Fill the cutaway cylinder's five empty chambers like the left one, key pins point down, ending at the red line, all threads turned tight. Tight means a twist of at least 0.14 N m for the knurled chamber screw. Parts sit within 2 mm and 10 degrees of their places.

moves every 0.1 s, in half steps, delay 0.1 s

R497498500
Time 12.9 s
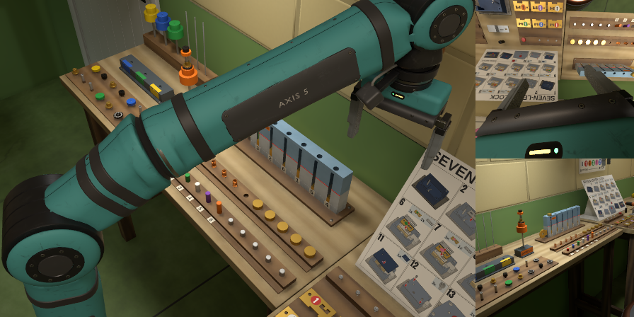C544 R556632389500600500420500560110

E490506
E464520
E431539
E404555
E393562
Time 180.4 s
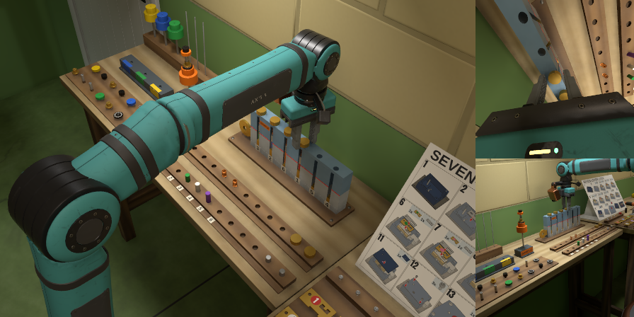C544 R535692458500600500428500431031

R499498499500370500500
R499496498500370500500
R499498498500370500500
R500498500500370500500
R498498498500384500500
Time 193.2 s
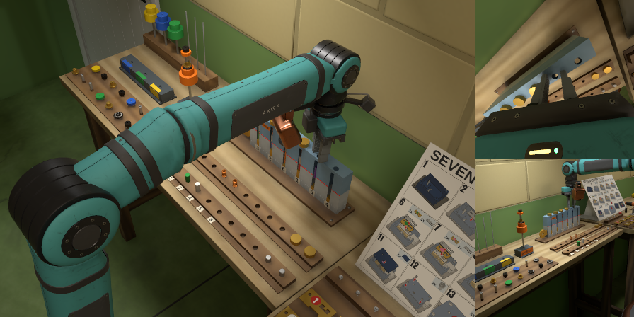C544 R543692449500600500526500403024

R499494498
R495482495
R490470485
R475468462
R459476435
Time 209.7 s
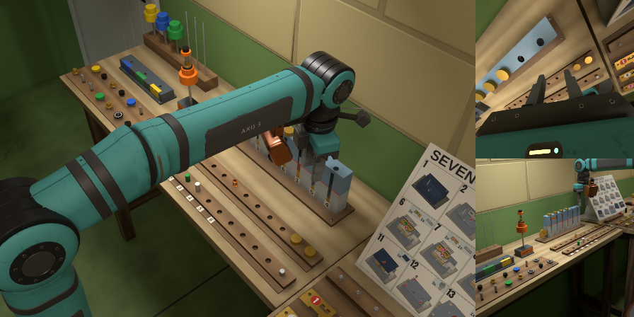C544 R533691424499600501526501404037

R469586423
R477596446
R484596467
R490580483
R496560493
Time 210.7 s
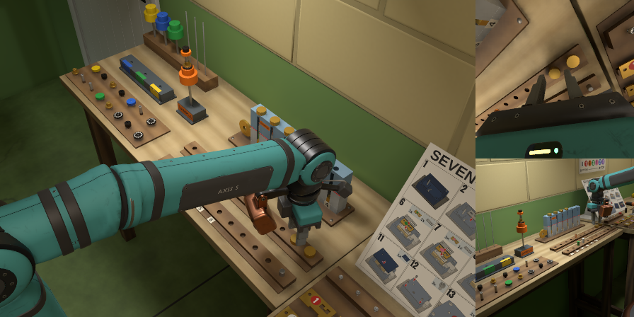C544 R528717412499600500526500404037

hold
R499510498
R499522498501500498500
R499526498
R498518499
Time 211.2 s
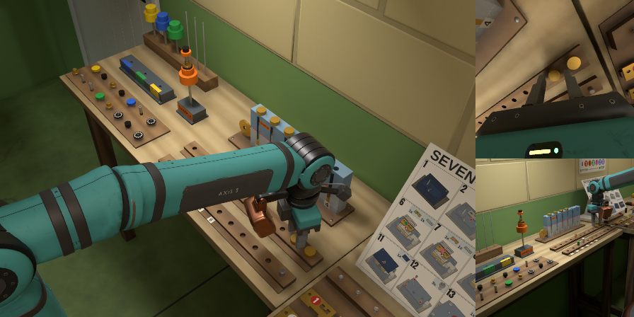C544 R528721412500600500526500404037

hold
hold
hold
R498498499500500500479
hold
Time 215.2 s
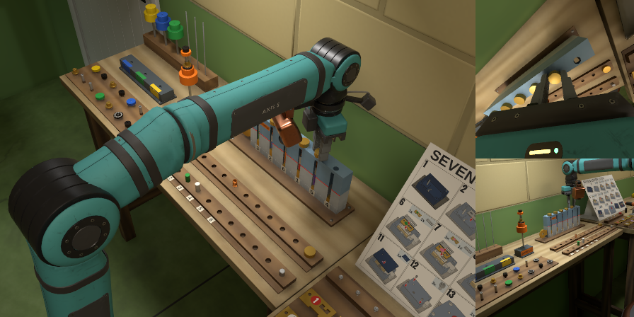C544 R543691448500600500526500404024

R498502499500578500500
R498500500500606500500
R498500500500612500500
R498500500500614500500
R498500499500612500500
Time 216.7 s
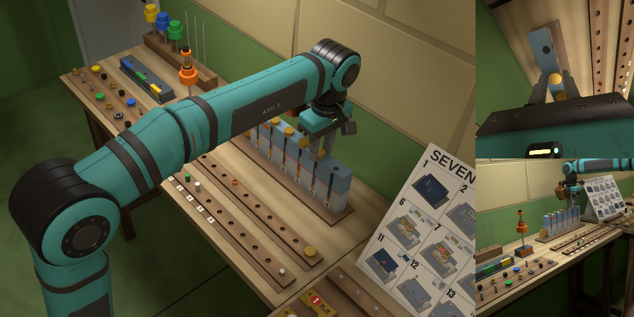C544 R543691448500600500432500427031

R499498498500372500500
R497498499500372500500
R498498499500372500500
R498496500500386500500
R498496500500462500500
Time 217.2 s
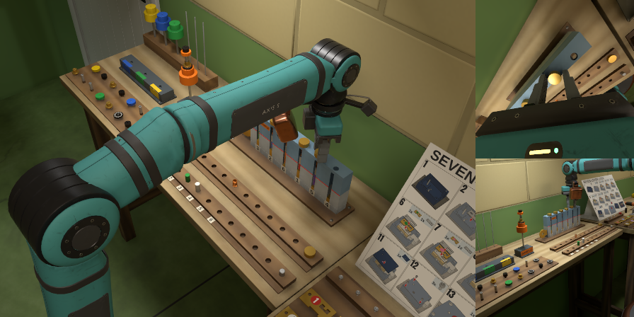C544 R543691448500600500534500406031

R498498499500548500485
R498498499500608500500
R498498499500626500500
R498498500500630500500
R498498500500630500500
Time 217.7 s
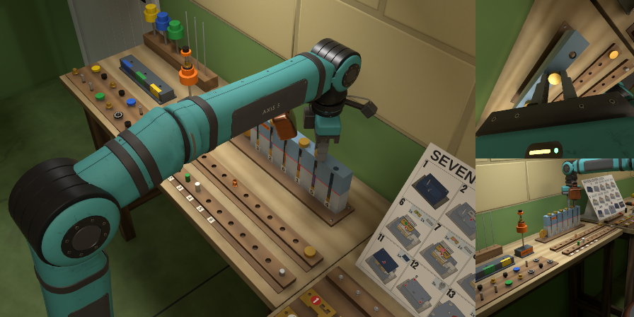C544 R543691448500600500469500405024

R497498499500628500500
R497498499500628500500
R499498499500628500490
R498498499500614500500
R498498499500538500500
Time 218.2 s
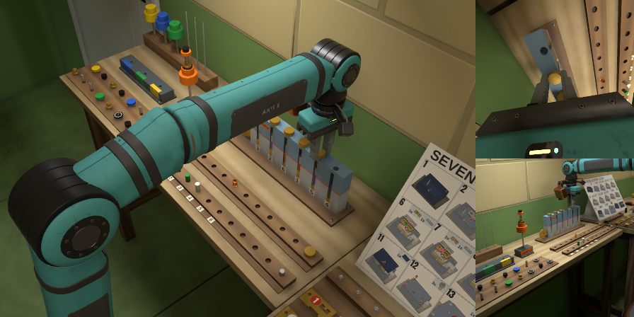C544 R543691448500600500406500467024

R498498500500452500510
R498498500500392500507
R498498499500374500500
R498496499500370500500
R498496499500370500500
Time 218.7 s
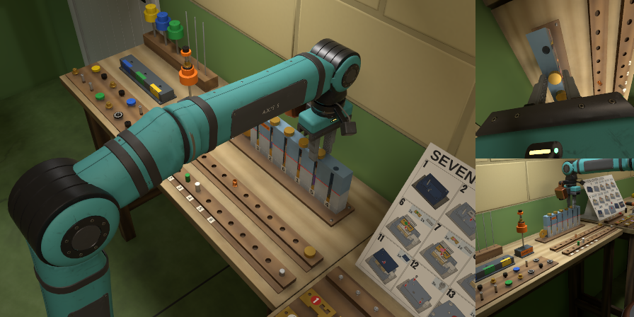C544 R543691448500600500439500421031

R499496498500372500500
R497498499500372500500
R498498500500372500500
R498498500500386500500
R498498500500462500500
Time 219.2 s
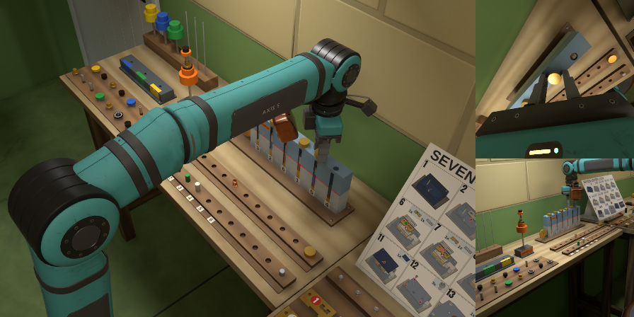C544 R543691448500600500534501406031

R498498499500548500485
R498498499498610499500
R498498499498628499500
R498498500500630500500
R498498500500628500500
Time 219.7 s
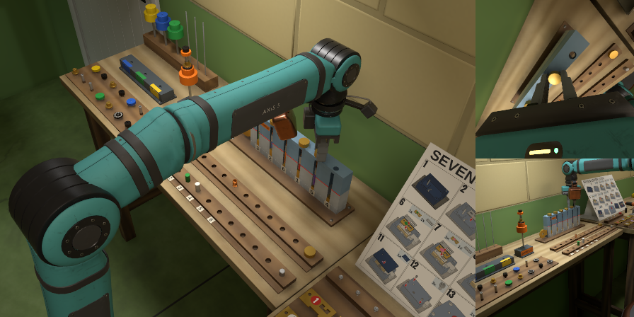C544 R543691448500600500468500405024

R497498499500628500500
R497498499500628500500
R497498500501628499500
R498498499501614498500
R498498499500538500500
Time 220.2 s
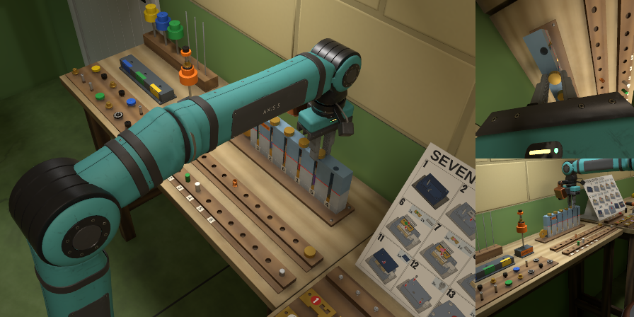C544 R543691448500600500403500475024

R498498500500452500510
R498498500500392500507
R498498499501374498500
R498496499501370498500
R498496499500370500500
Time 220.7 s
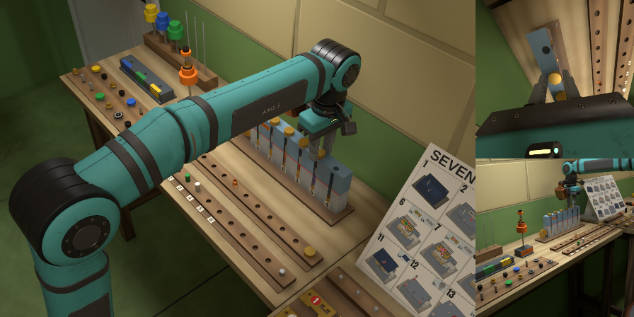C544 R543692448500600500431500427031

R499496498500372500500
R500498500500372500500
R498498500500372500500
R498498500500386500500
R498498500500462500500
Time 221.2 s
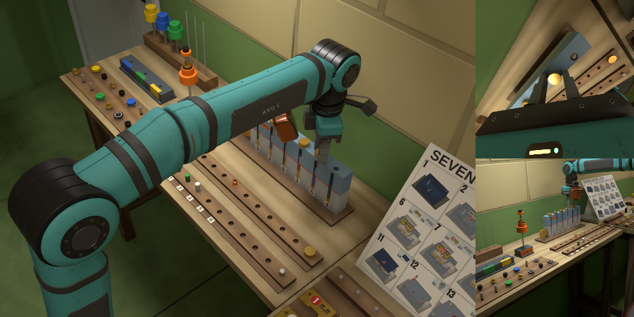C544 R543691449500600500534500406031

R498498499500548500485
R496498498498610499500
R496498499500628500500
R498498500500630500500
R498498500500628500500
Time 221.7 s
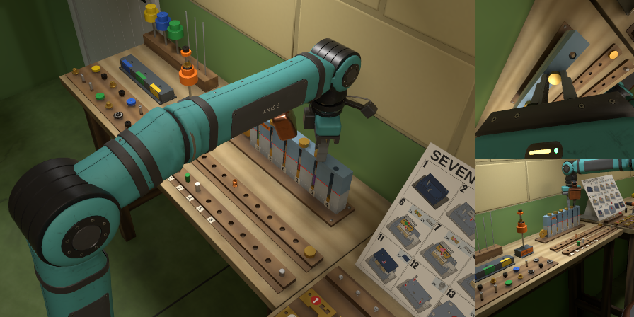C544 R543691448500600500468500405024

R497498499500628500500
R497498499500628500500
R497498500500628500500
R497498500500620500500
R497498501500582500500
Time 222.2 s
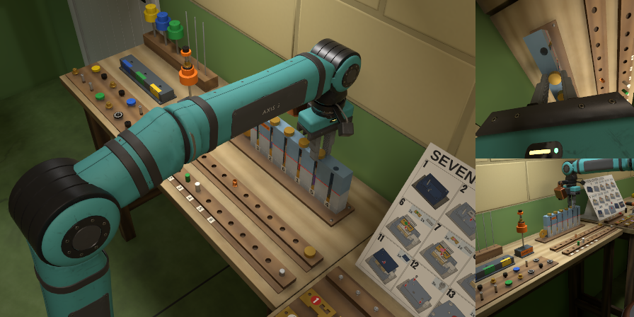C544 R543692448500600500406500467024

R498498501500540500500
hold
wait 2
R498498500500500500500
hold
hold
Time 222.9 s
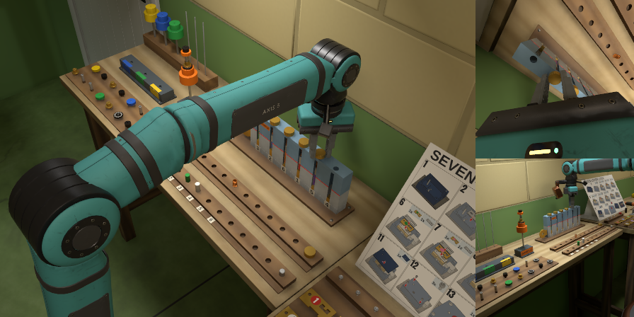C544 R543692448500600499400500495024

hold
R498498500500500500500
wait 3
R498498500502458500510
R498498502502418500507
R498498502502386500500
R498496499500378500500
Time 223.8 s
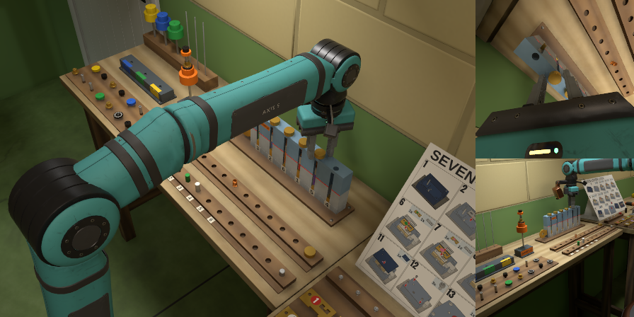C544 R543692448500600500407500465031

R499496497500374500500
R498496499500372500500
R499498498500372500500
R497498499500372500500
R497498499500372500500
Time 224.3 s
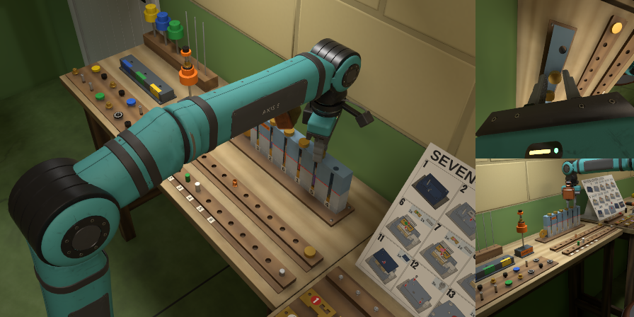C544 R543691448500600500480500402031

R498498500500374500500
R498498500500436500500
R498498499500524500485
R498498499500596500500
R498496499500624500500
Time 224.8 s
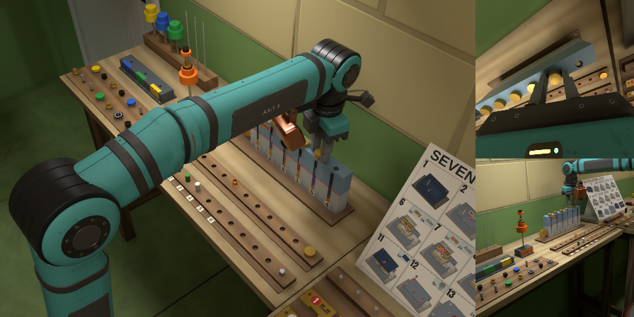C544 R543692448500600500515500401024

R498496500500630500500
R498496500500630500500
R498496499500628500490
R497496499500628500500
R497496500500628500500
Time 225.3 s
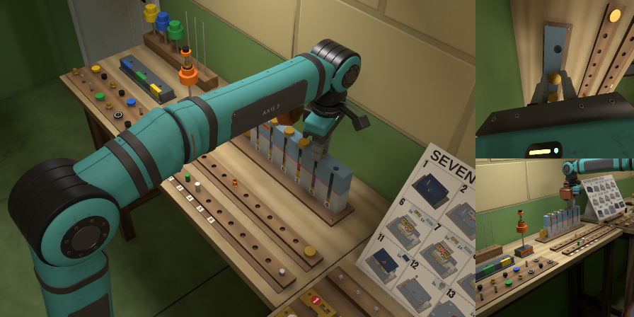C544 R543692448500600500423500436024

R498496499500626500500
R498496499500564500500
R498496499500476500510
R498496500500404500507
R498496499500376500500
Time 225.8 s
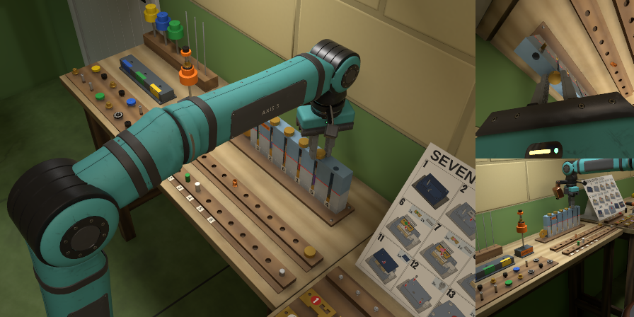C544 R543691448500600500410500457033

R498498499500372500500
R498498499500372500500
R499498498500372500500
R497498499498372501500
R498498501498372501500
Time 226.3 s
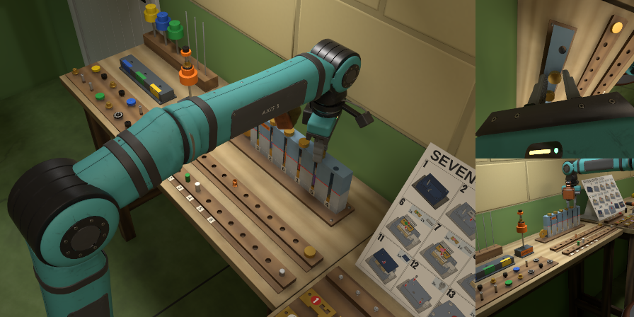C544 R543691448500600501480501402031

R498498500500374500500
R498498500500436500500
R499498497500524500485
R498498499500596500500
R498498499500624500500
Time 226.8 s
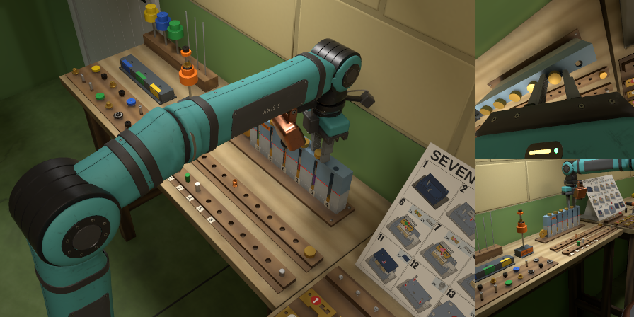C544 R543692448499600500515500401024

R498498500500628500500
R498498500500628500500
R498498501500628500500
R497498499500630500500
R499498498500628500500
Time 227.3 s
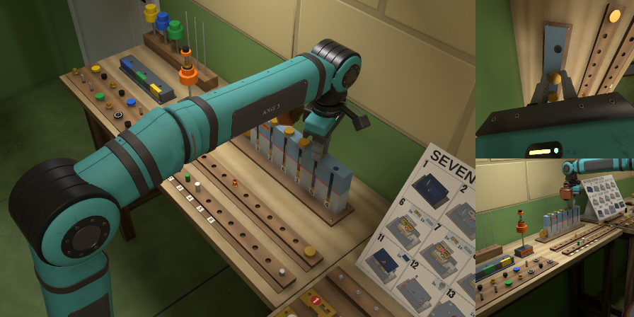C544 R543692448500600500423500436024

R498498499500626500500
R498498499500564500500
R498498499500476500510
R498498500500404500507
R498498499500376500500
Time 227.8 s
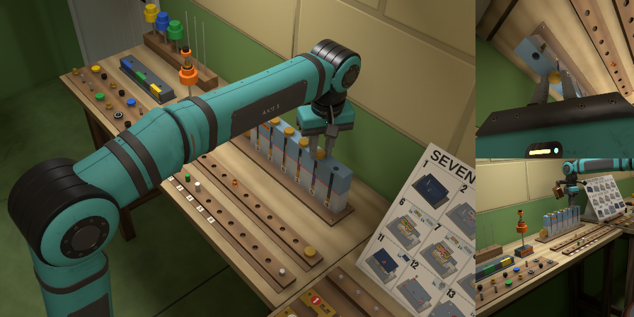C544 R543692448500600500410500457031

R498496499500372500500
R498496499500372500500
R499498498500372500500
R497498499500372500500
R497498499500372500500
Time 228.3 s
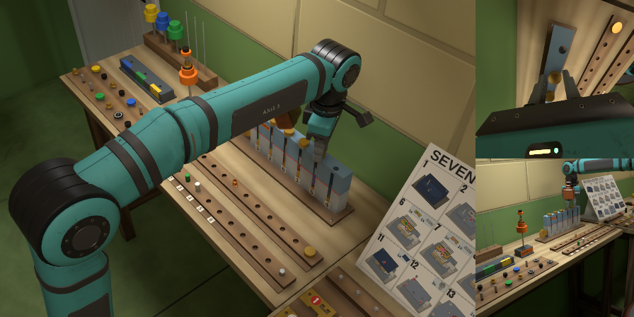C544 R543692448500600500490500401031

R498498500500374500500
R498498500500436500500
R498498499500524500485
R498496499500596500500
R498496499500624500500
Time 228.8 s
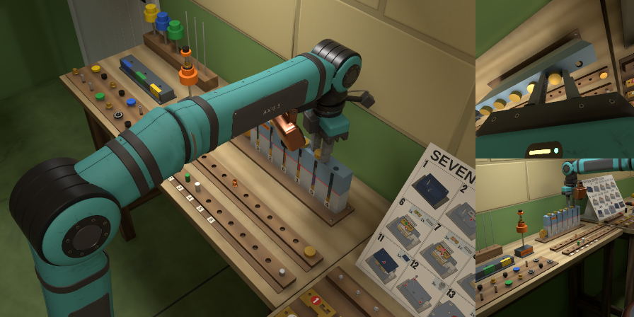C544 R543692448499600500515500401024

R498496500500628500500
R498496500500628500500
R498496499500628500500
R497496499500628500500
R497496500500628500500
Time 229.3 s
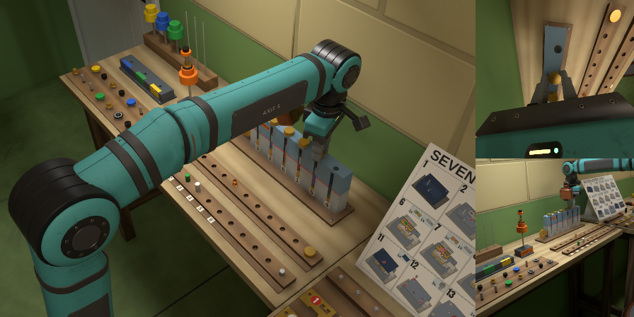C544 R543692448500600501424500435024

R498496499500626500500
R498496499500564500500
R498496499500476500510
R498496500500404500507
R498498499500376500500
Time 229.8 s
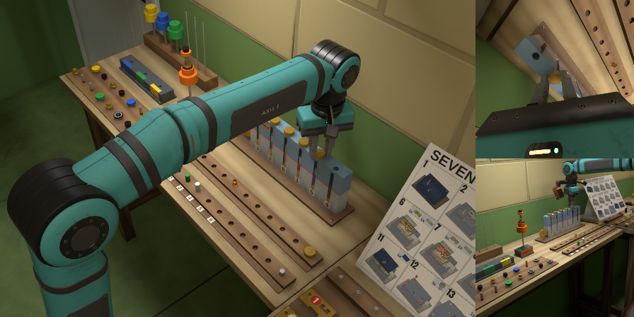C544 R543692448500600501406500465033

R498498499500372500500
R498498499500372500500
R499498498500372500500
R497498499500372500500
R498498501500372500500
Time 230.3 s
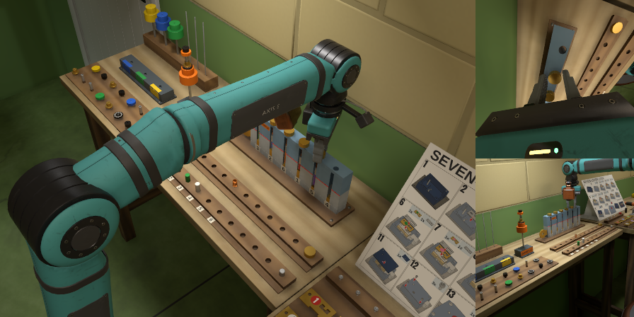C544 R543692448500600501480501402031

R498498500500374500500
R498498500498436500500
R499498497498524499485
R498496499498596499500
R498496499501624498500
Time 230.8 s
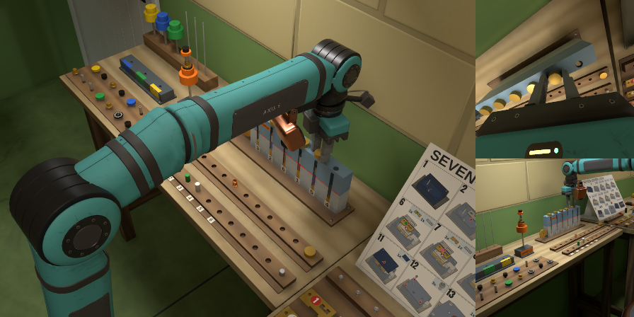C544 R543692448499600500515500401024

R498496500500630498500
R498496500500630500500
R498496501500628500490
R497496499500628500500
R497496500500628500500
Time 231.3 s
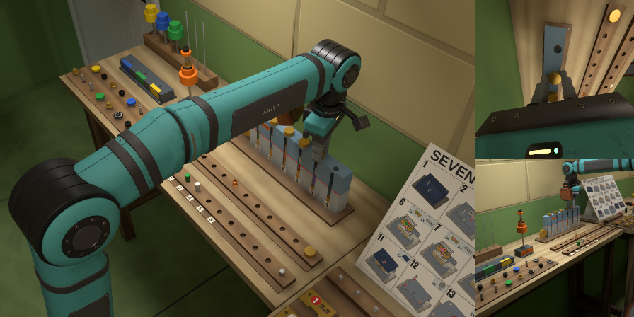C544 R543692448500600500430500428024

R498496499500628500500
R498496499500596500500
R498496499500552500500
hold
hold
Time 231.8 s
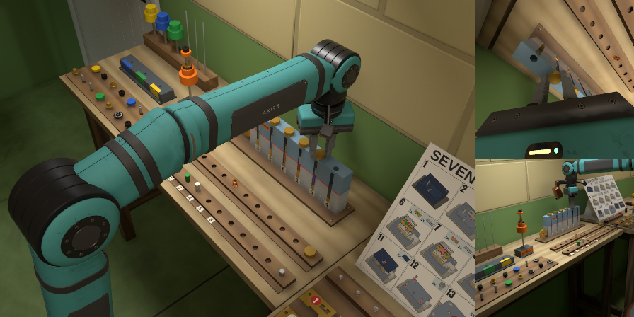C544 R543692448500600500400500494024

hold
R498496500500454500510
R498496500500408500507
R498496500500376500500
R498498499500372500500
